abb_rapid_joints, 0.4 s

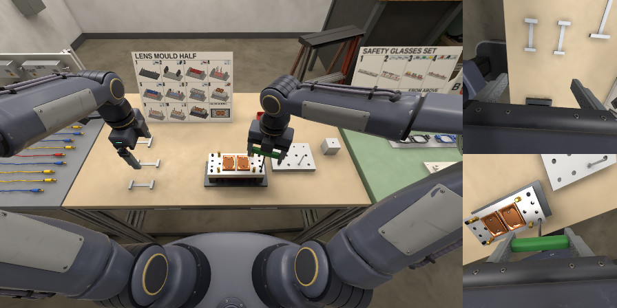R joints 12 20 48 109 -33 73 -112, 369 -103 180, 0 0 -100, -31 -95 0, 83. L joints 0 6 -1 105 -21 70 -82, 388 278 187, 0 0 -100, 100 0 0, 110. Torso joints 513. Base. Head 0 55. Camera 44 1 656, 57 0 -82, 0 -100 0
T_ROB_R: MoveAbsJ [12.0,20.3,48.3,108.7,-32.5,73.3,-112.2], vmax, fine, tool0;
T_ROB_R: g_MoveTo 83.1;
T_ROB_L: MoveAbsJ [-0.3,6.2,-0.6,105.5,-21.4,69.6,-82.4], vmax, fine, tool0;
T_ROB_L: g_MoveTo 110.0;
Set_torso [512.7];
Set_base [0.0,0.0,0.0];
Set_head [0.0,55.0];

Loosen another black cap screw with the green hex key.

T_ROB_R: MoveAbsJ [14.4,21.3,51.4,108.7,-33.7,74.0,-129.2], vmax, fine, tool0;
T_ROB_R: g_MoveTo 70.0;
